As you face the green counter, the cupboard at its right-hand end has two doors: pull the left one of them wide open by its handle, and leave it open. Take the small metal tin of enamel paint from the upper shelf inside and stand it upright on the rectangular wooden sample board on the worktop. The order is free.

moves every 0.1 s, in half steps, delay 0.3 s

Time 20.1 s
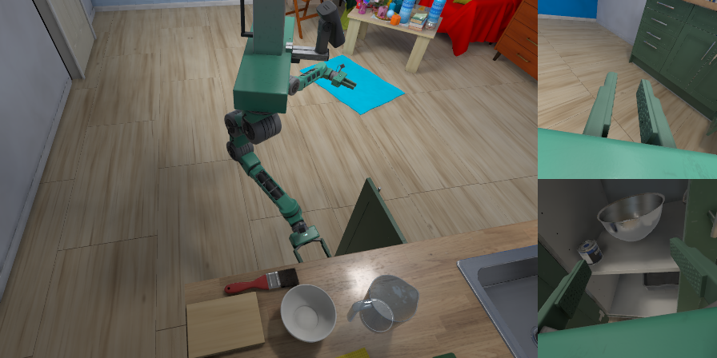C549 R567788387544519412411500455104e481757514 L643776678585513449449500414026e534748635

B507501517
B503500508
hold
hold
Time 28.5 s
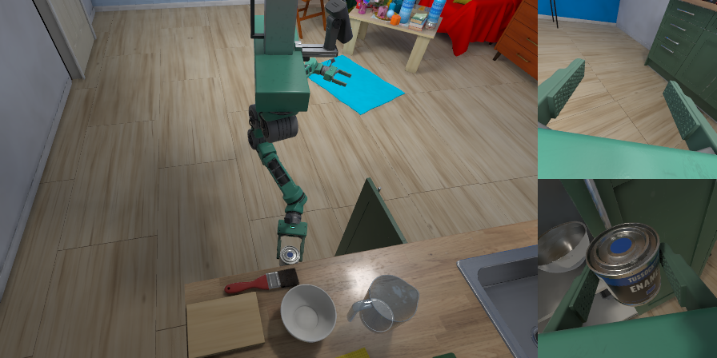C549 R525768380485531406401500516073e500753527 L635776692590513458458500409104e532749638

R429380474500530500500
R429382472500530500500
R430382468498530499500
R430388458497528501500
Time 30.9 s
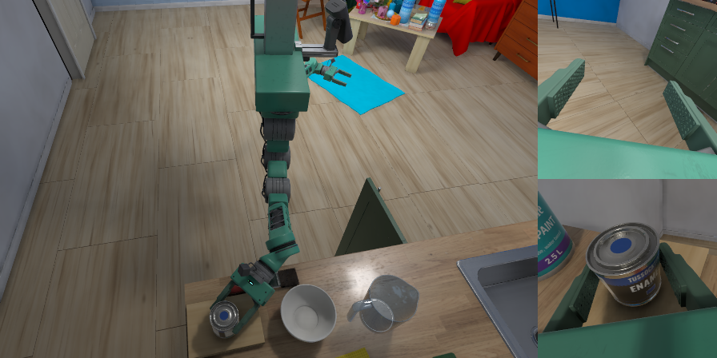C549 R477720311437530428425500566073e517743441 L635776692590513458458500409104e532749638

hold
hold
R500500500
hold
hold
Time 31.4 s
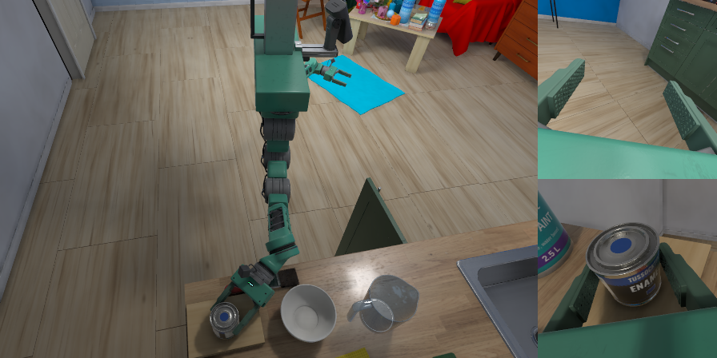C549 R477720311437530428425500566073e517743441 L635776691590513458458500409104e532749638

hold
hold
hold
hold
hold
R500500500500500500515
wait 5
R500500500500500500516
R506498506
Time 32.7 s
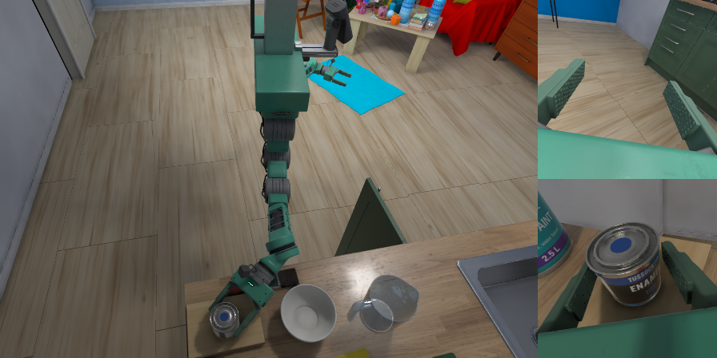C549 R477720311437530428425500566088e517743441 L635776691590513458458500409104e532749638

R517496518
R531488533
R541482547
R551468557
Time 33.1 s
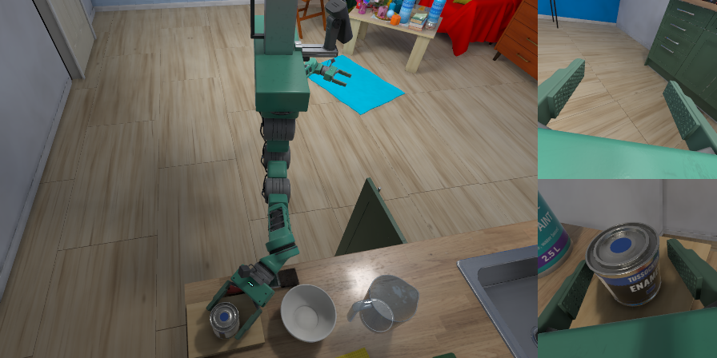C549 R478720311437530428425500566103e517743442 L635776691590513458458500409104e532749638

R556454565
R558442568
R558438566
R554444560
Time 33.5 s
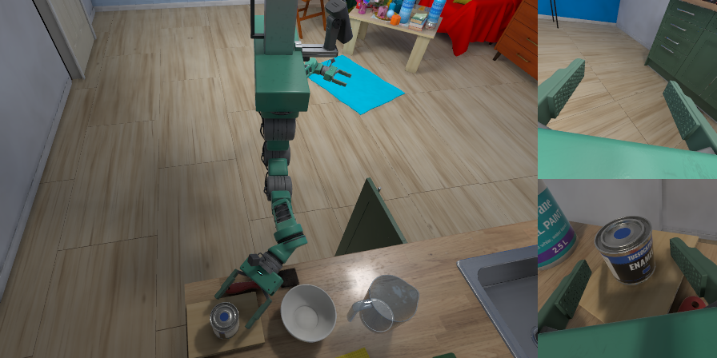C549 R486716320437530428425500566104e520745448 L635776692590513458458500409104e532749638

R546452551
R537460542
R527468532
R518480521
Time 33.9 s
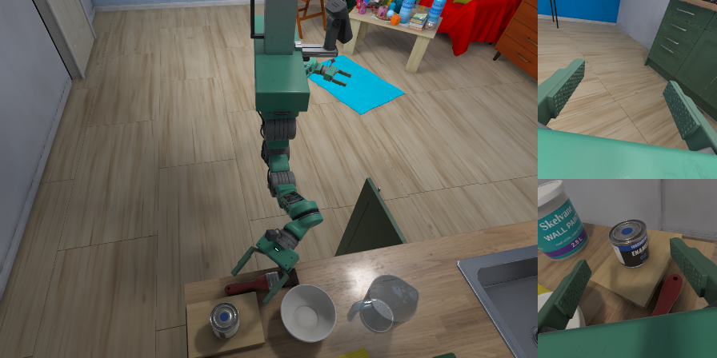C549 R496705332437530428424500566104e523744452 L635776691590513458458500409104e532749638

R508492509
hold
hold
hold
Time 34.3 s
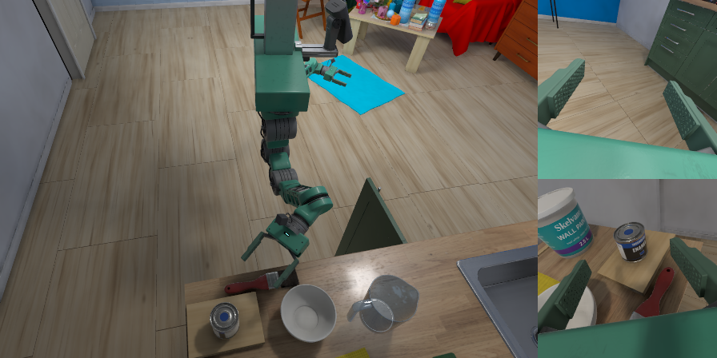C549 R501700338437530428425500566104e524743453 L635776691590513458458500409104e532749638

hold
hold
hold
hold
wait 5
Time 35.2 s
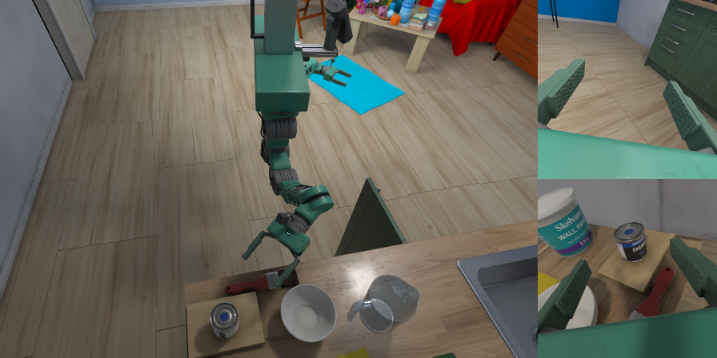C549 R501699338437530428425500566104e524743453 L635776691590513458458500409104e532749638

hold
hold
hold
hold
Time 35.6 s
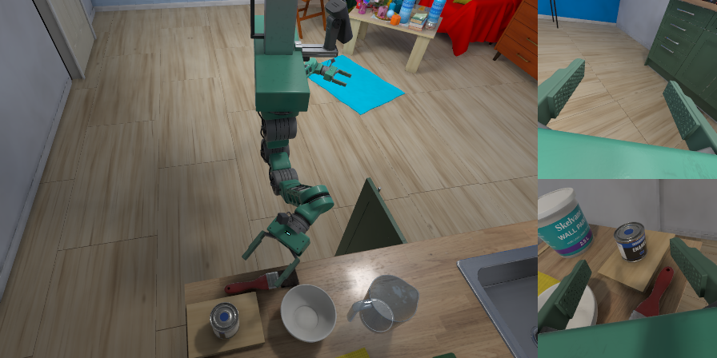C549 R501699338437530428425500566104e524743453 L635776691590513458458500409104e532749638

hold
hold
hold
hold
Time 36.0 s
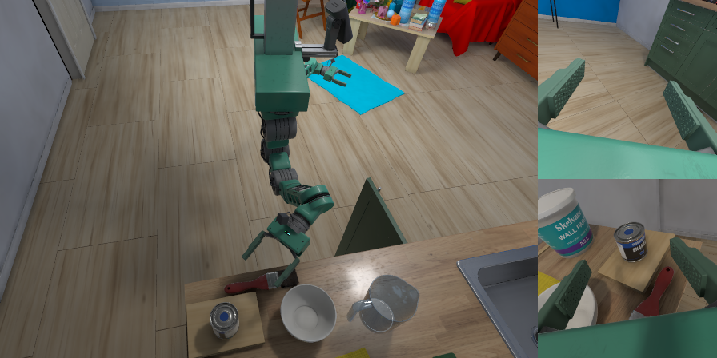C549 R501699338437530428425500566104e524743453 L635776691590513458458500409104e532749638

done
